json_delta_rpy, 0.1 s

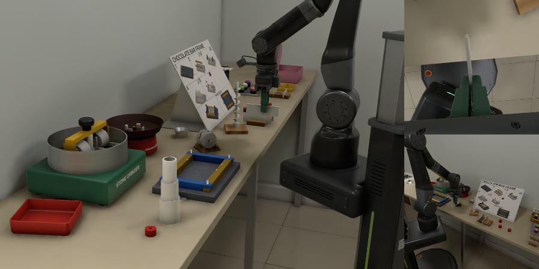R 304 69 132, 1 -1 -100, 55 -84 1, 2. Base. Camera -958 1314 639, 75 -58 -32, -61 -79 1

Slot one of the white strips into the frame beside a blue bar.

{"arm": {"position": {"x": -12.0, "y": 21.7, "z": -0.5}, "grip": 0.00}}
